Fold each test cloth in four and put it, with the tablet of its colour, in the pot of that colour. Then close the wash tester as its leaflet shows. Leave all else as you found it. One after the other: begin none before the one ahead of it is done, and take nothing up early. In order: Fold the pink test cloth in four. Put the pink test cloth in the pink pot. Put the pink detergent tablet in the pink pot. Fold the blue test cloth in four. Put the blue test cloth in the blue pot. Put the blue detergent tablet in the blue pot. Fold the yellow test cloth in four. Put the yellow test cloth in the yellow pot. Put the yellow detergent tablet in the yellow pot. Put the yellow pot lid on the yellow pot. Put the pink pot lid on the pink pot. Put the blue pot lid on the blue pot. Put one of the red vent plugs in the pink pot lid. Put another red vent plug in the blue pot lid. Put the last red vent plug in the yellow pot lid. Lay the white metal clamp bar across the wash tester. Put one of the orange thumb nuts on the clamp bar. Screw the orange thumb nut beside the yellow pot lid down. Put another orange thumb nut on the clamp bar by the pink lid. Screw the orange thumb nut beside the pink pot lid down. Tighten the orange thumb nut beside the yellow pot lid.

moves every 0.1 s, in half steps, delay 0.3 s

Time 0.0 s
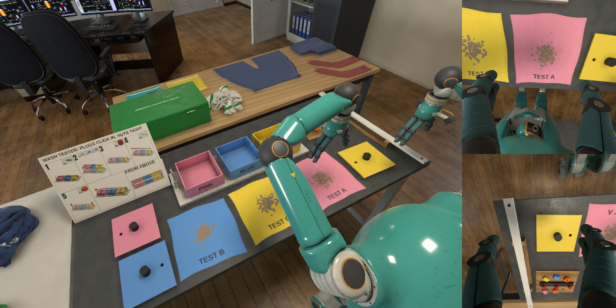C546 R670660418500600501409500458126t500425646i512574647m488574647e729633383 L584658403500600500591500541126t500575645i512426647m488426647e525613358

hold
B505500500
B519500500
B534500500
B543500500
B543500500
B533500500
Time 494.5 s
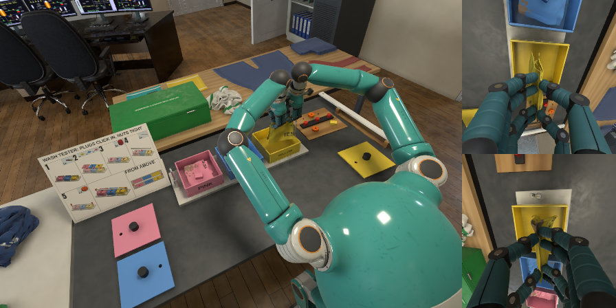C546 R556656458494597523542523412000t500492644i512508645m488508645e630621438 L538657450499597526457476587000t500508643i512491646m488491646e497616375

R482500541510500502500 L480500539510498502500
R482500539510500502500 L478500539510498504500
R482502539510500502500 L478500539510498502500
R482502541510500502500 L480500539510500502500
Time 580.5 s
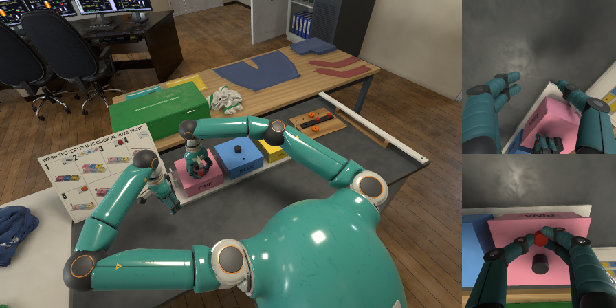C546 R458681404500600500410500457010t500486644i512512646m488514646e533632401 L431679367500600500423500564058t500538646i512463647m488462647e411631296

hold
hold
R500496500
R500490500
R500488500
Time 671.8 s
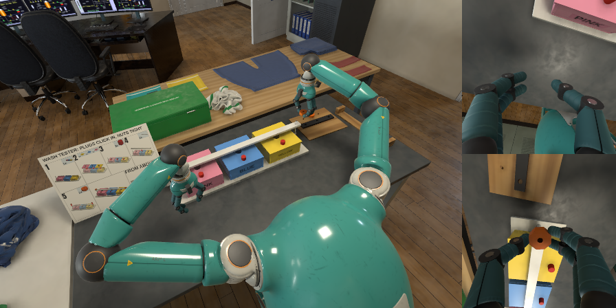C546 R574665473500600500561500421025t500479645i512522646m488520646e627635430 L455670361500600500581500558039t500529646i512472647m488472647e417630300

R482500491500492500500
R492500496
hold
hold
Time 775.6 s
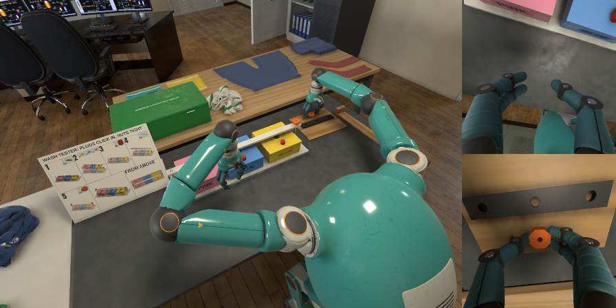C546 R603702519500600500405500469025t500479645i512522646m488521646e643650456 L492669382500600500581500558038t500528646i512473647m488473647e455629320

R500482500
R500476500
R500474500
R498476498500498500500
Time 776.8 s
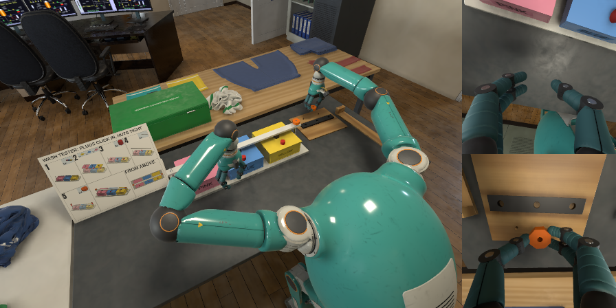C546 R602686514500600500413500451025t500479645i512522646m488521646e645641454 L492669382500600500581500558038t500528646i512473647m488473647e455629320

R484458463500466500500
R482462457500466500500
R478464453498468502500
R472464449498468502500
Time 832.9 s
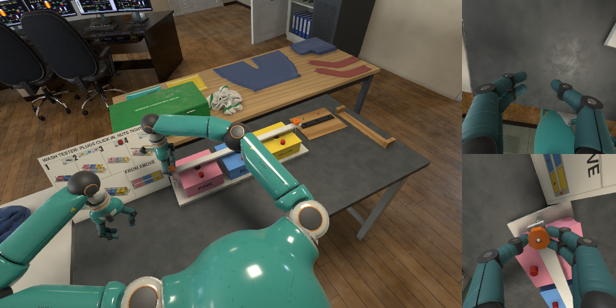C546 R427674407500600500493500600024t500477644i512519646m488518645e500625392 L401669341500600500582500557038t500528646i512473647m488473647e363629279

hold
R498498502500510500500
R498498502500516500500
R498498502500518500500
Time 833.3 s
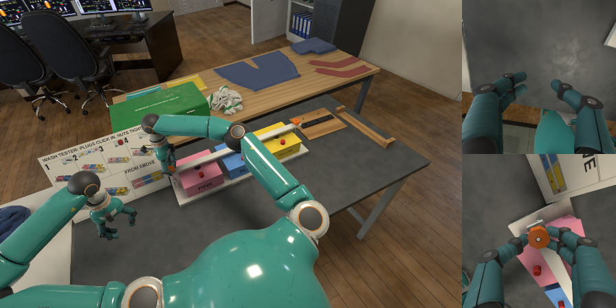C546 R428674407500600500497500600024t500477644i512519646m488517645e500625392 L401669341500600500582500557038t500528646i512473647m488473647e363629279

R496498502500516500500m500474488
R496498502500512500500
hold
hold
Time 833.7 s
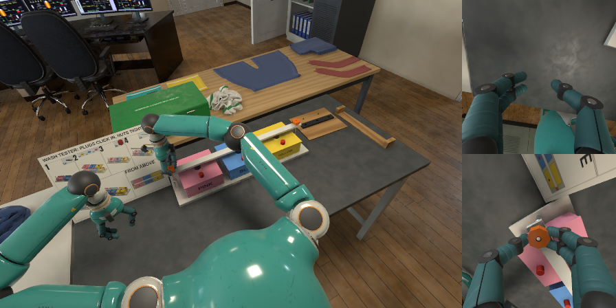C546 R428674406501600500506500600024t500477644i512519645m488517645e500625392 L401669341500600500582500557038t500528646i512473647m488473647e363629279

R496498502500494502500t500528487i500478491m500480492
R496496502500484502500t500510497i500492498m500493498
R496488502500490500500t500499500i500501500m500501500
R498476500500498500500t500498500i500502500m500502500
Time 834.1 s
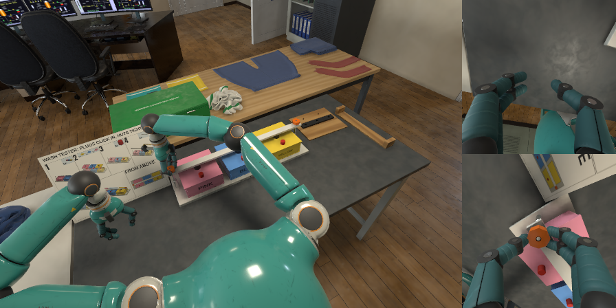C546 R428674407500600500504500600024t500477644i512519646m488517645e500625392 L401669340500600500582500557038t500528646i512473647m488473647e363629279

R504462500t500498500i500503500m500504500
R516460503t500498500i500504500m500504500
R539472514t500495500i500507500m500510500e537478514
R563486525i500507500e565478529
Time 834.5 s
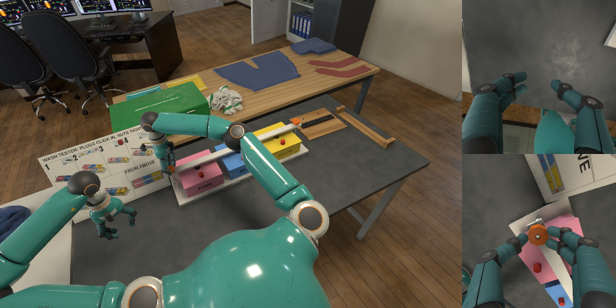C546 R428669407500600501499499600029t500474645i512521646m488519646e500623391 L400669341500600500582500557038t500528646i512473647m488473647e363629279

R582494536m500507500e584484538
R592496538498500500500m500504501e590490538
R590498538t500499501e587494532
R584498536
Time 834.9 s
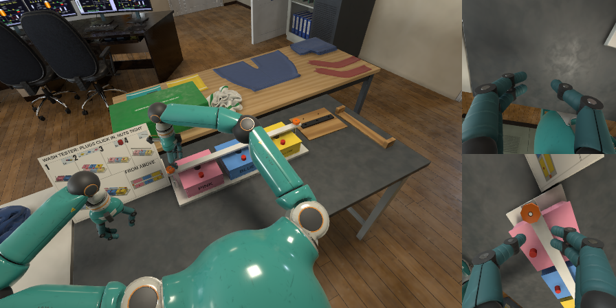C546 R441665412500600501499499600042t500470645i512528646m488528646e513619396 L401669341500600500582500557038t500528646i512473647m488473647e363629279

R580500536
R578500536
R578500536
R578500536e566500505
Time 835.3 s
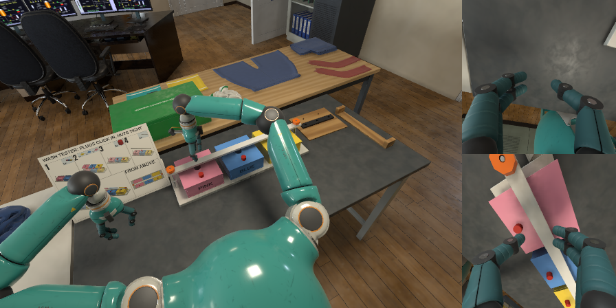C546 R459665420500600500499500600044t500469646i512529646m488530647e531618402 L401669341500600500582500557038t500528646i512473647m488473647e363629279

R578500536
R578498534
R578500536
R578500536
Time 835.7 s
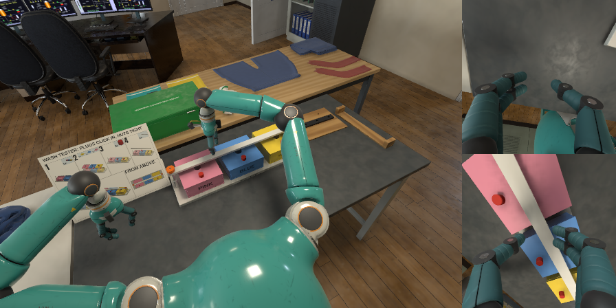C546 R477665428500600500499500600044t500469646i512529646m488530647e547619404 L401669341500600500582500557038t500528646i512473647m488473647e363629279

R578500536e556504493
R578500536
R578500536
R578502536
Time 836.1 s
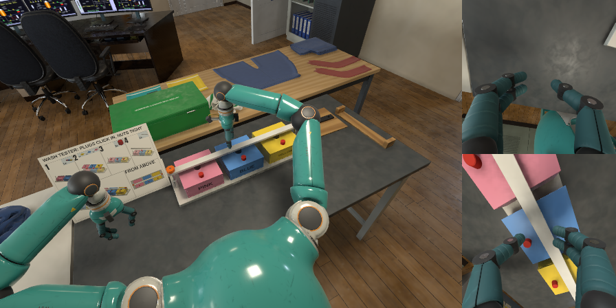C546 R494665436500600500499500600044t500469646i512529646m488530647e560621403 L401669341500600500582500557038t500528646i512473647m488473647e363629279

R578500536
R578500536
R578500538e537506488
R578500538e533504488
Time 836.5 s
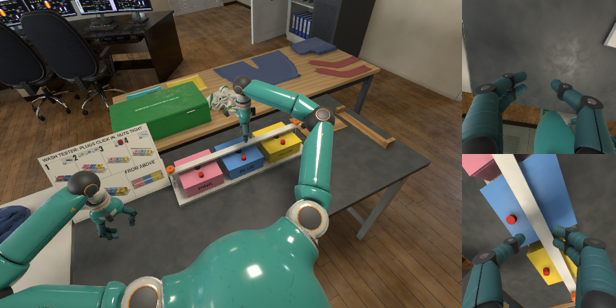C546 R511665443500600500499500600044t500469646i512529646m488530647e571624402 L401669341500600500582500557038t500528646i512473647m488473647e363629279

R578500536e531504487
R578502536
R578500536
R578500536
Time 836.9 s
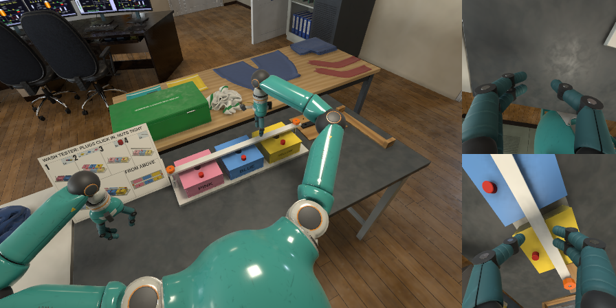C546 R528665451499600500499500600044t500469646i512529646m488530647e578625399 L401669341500600500582500557038t500528646i512473647m488473647e363629279

R578500536
R578502536
R576504536
R576508536
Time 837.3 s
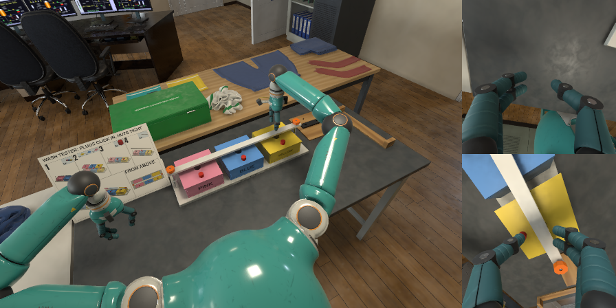C546 R545665459499600500499500600044t500469646i512529646m488530647e582627398 L401669341500600500582500557038t500528646i512473647m488473647e363629279

R569510531502500498500
R559512527e496502504
R543508520e494498502
R523504511500500498500
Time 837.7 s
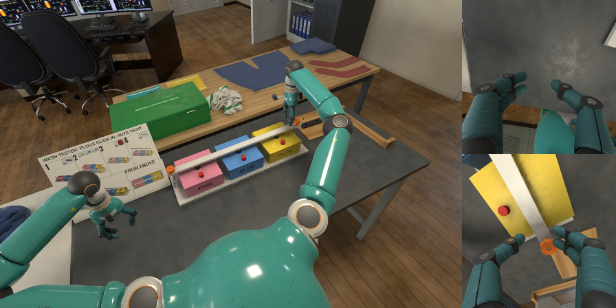C546 R562666467499600500499500600044t500469646i512529646m488530647e583629398 L401669341500600500582500557038t500528646i512473647m488473647e363629279

R512502505
hold
hold
hold
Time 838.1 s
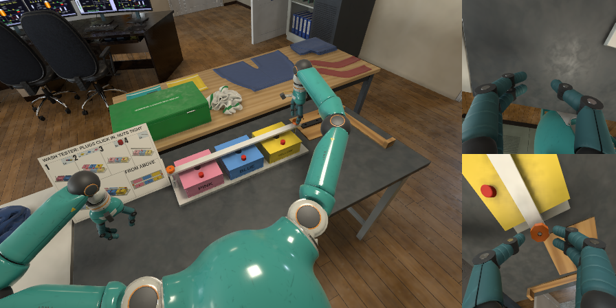C546 R568668470500600500499500600044t500469646i512529646m488530647e581629399 L401669341500600500582500557038t500528646i512473647m488473647e363629279

hold
R500508500500496500500t500501500
R500514502500492500500t500502500m500499500
R500518502500492500500t500501500
R498518500500492500500t500501500
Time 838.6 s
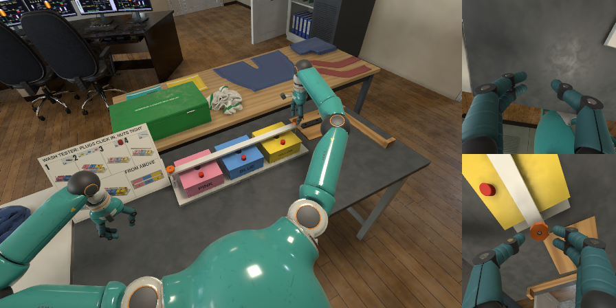C546 R568668470500600500498500600044t500469646i512529646m488530647e582629399 L401669341500600500582500557038t500528646i512473647m488473647e363629279

R500518500500492500500
R500516500500492500500
R498510500500494500500
hold
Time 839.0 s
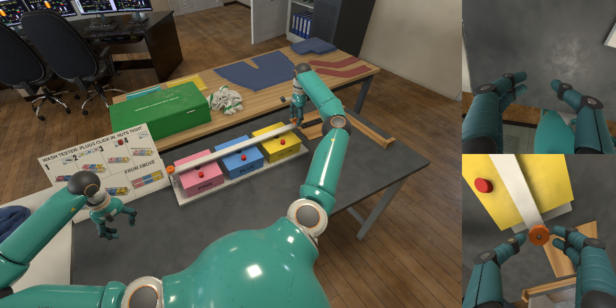C546 R568672470500600500492500600042t500470646i512529646m488529647e583631399 L401669341500600500582500557038t500528646i512473647m488473647e363629279

hold
Rt500505500i500497501m500496500
Rt500506500i500496501m500495500
Rt500506500i500496500m500495500
Rt500506500i500494500m500495500
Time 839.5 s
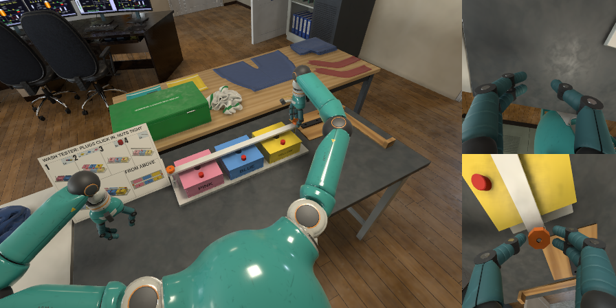C546 R568674470500600500489500599042t500470646i512529646m488529647e583631399 L401669341500600500582500557038t500528646i512473647m488473647e363629279

Rt500501500i500494500m500495500
Ri500495500m500495500
Ri500494500m500499500
Rt500517494i500490496m500490496
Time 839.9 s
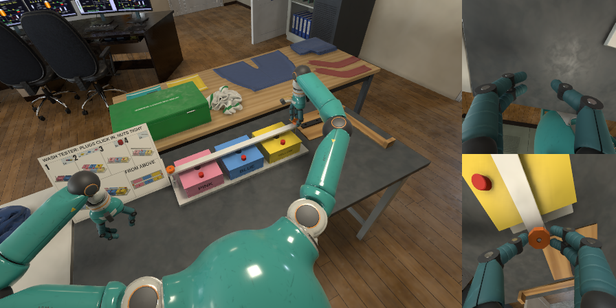C546 R568674470500600500489500599030t500476646i512524647m488523647e583631399 L401669341500600500582500557038t500528646i512473647m488473647e363629279

Rt500531486i500480492m500479492
Rt500533484i500478491m500477491
Rt500528487i500481493m500480493
Rt500531485i500478491m500477491
Rt500534482i500475489m500474489
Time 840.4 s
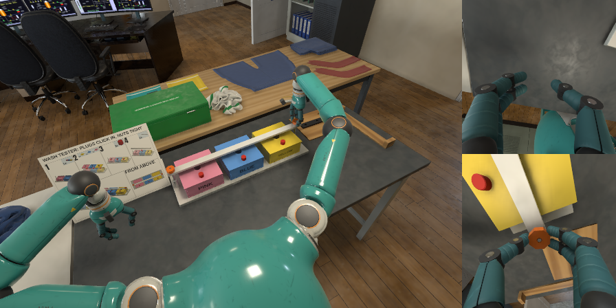C546 R568674470500600500489500599025t500479645i512520646m488521646e583631399 L401669340500600500582500557038t500528646i512473647m488473647e363629279

Rt500537478i500473487m500472487
Rt500537479
hold
Rt500536479
R500498502500502500500
R500498502500510500500
R500498502500518500500
R500498502500522500500
R502498502502524500500
hold
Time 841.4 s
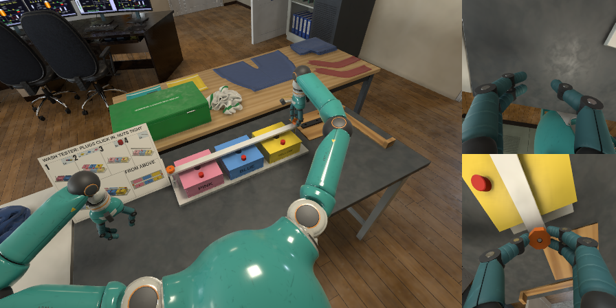C546 R568674470500600500494500600024t500479645i512520646m488520646e583631399 L401669340500600500582500557038t500528646i512473647m488473647e363629279

R502498502500506500500
hold
hold
R502498502500514500500
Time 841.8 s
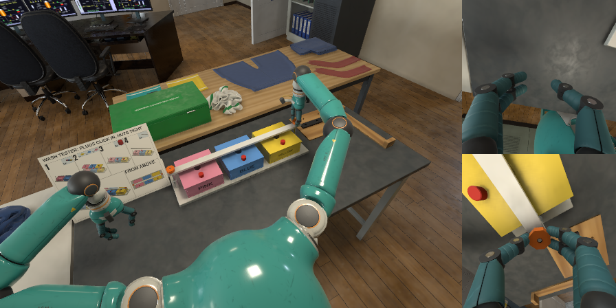C546 R568674470500600500505500600024t500479645i512520646m488520646e584632399 L401669340500600500582500557038t500528646i512473647m488473647e363629279

R502498502500524500500
R502498502502526500500
R502498502502524500500
R502498502500516500500
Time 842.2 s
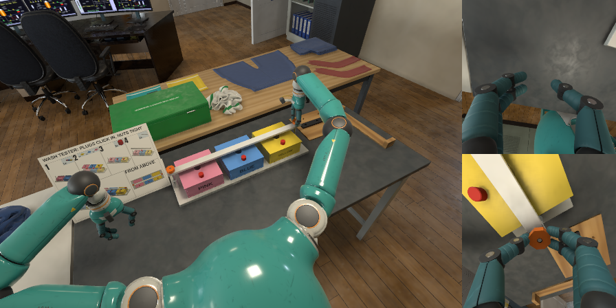C546 R568674470500600500510500599024t500479645i512520646m488520646e583632399 L401669340500600500582500557038t500528646i512473647m488473647e363629279

hold
hold
R502498502500514500500
R502498502500524500500
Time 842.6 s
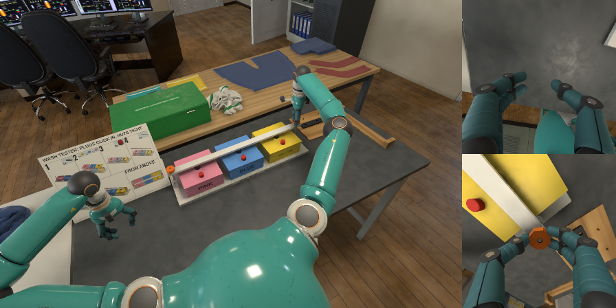C546 R568674470500600500522500598024t500479645i512520646m488520646e584632399 L401669341500600500582500557038t500528646i512473647m488473647e363629279

R502498502502526500500
R502498502502524500500
R502498502500518500500
hold
